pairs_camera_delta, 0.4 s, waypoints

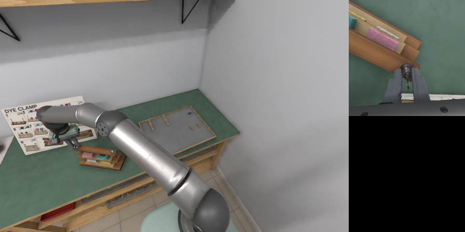R -536 155 731, -2 72 69, -90 30 -33, 14. Base. Camera 1550, 0 -70 -72

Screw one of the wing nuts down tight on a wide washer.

position x=+0 y=+3 z=+4 rotation rx=+0.0 ry=+4.2 rz=+4.3 grip=-14 | base forward=+0 left=+0 turn_left=+0.0
